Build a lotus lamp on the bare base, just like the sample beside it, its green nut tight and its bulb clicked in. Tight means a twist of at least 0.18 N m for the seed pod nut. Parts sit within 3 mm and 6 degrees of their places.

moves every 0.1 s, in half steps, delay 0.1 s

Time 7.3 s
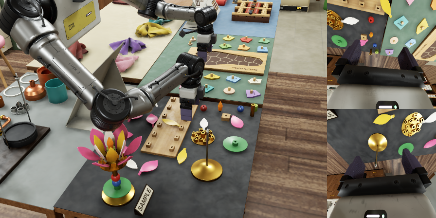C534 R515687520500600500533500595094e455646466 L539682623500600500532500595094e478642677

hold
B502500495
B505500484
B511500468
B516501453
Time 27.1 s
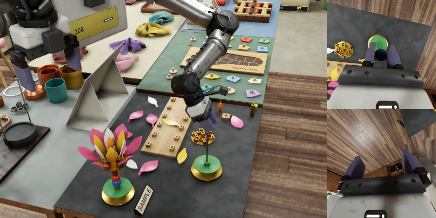C534 R440586407500600500569500573094e365570420 L533694505548587484469500405031e550633580

L500506500
hold
hold
L500518500498500496500
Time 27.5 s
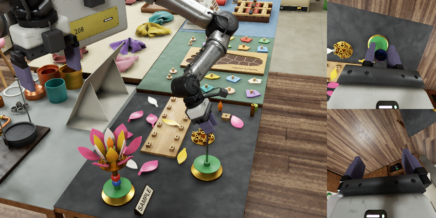C534 R440586407500600500569500573094e365570420 L533695505548586484469500405031e550633580

L500534500498500492500
L500530500496500488500
L500516500493500482500
L500510500493500480500
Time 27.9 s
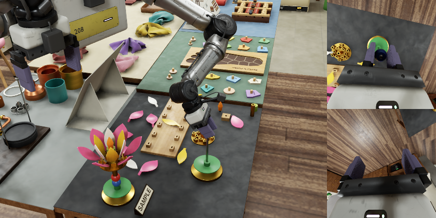C534 R440586407500600500569500573094e365570420 L533701505554582483469500405031e547637579

L502510500493500480500
L502510500493500480500
L502510500493500478500
L500510500493500480500
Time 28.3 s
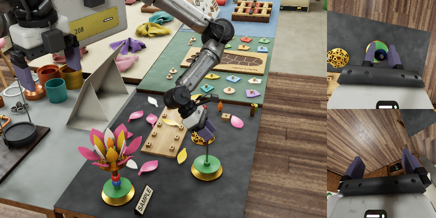C534 R440586407500600500569500573094e365570420 L533703505566572478469500405031e545640577

L500510500493500480500
L500510500495500480500
L500512500495500480500e489512484
L500514500493500480500
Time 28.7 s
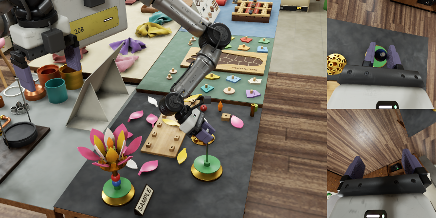C534 R440586407500600500569500573094e366570420 L532705505576560475469500405031e542643575

L500520500493500480500
L500544500
L500568500498500496500
L502578500
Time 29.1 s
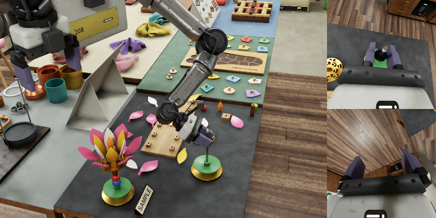C534 R440586407500600500569500573094e366570420 L532713505582550473469500405031e537649572

L500574500
L500558500
L502542500
L502522500
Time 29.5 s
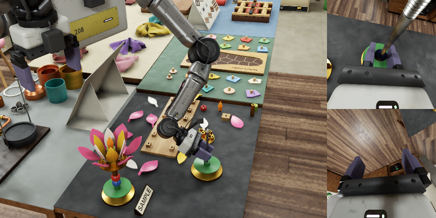C534 R440586407500600500569500573094e366570420 L532727505582550473469500405031e530655571

hold
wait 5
L500500500
hold
R500500502
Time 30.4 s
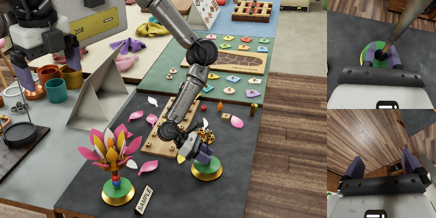C534 R440586407500600500569500573094e366570420 L532729505582550473469500405031e530655571

hold
L502500502500500500516
hold
hold
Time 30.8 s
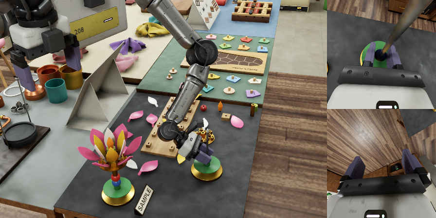C534 R440586407500600500569500573094e365570420 L532729505582550473469500405031e530655571

hold
hold
L500500500
L498500498
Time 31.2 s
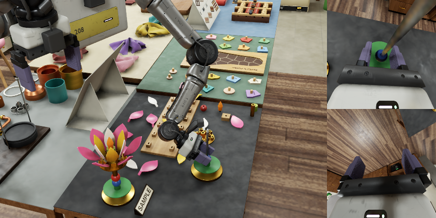C534 R440586407500600500569500573094e365570420 L533729505582550473469500405047e530655571

hold
hold
hold
L478488507
L457474516
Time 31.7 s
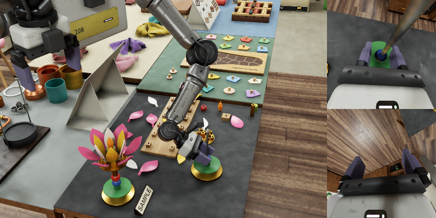C534 R440586407500600500569500573094e365570420 L531728505582550473469500405047e530655571

L451472530500498502500
L460474545500494504500
L481484573498482510500
L500494602497470516500
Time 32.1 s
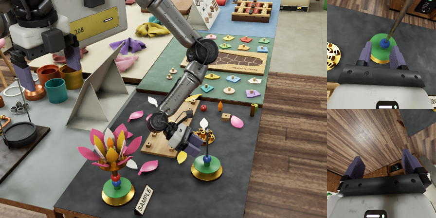C534 R440586407500600500569500573094e365570420 L522722515582553477474498403047e532656578

R502500502 L514500623497460520500e521496587
L519502631495454520500e519490593
L523506633495450518500
L523508633497450518500
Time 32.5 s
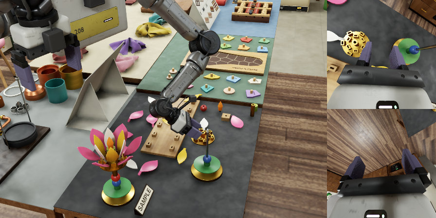C534 R441586407500600500569500573094e366570420 L526723543576565502508493401047e535654599

L523510633497450516500
L525510631500450512500
L525510629502448510500
L525512629502448508500e505464578
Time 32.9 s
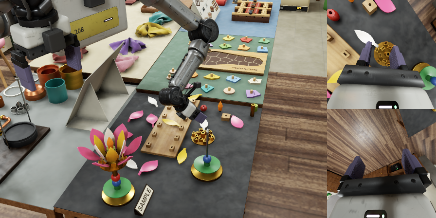C534 R441586407500600500569500573094e366570420 L531725572563572528545495411047e536649620

L527514631502448506500
L525516627504450504500
L524522619506452502500
L520526605506458500500
